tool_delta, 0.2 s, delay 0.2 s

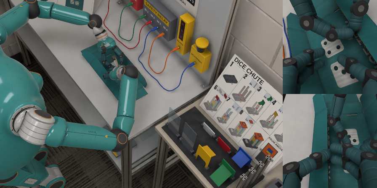R -110 1488 1190, -41 71 58, 82 1 57, 0, tips 0 -7 140, 12 8 142, -12 8 142. L -81 1500 1244, 44 76 -49, -89 44 -12, 21, tips 0 22 146, 12 -16 146, -12 -17 147. Base. Camera 1527, 2 81 58, 100 -3 0

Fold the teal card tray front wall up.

R500490504500499499513t500493504i500508504m500506505 L495510509498500499524t500524504i500500500m500501500 B500500500
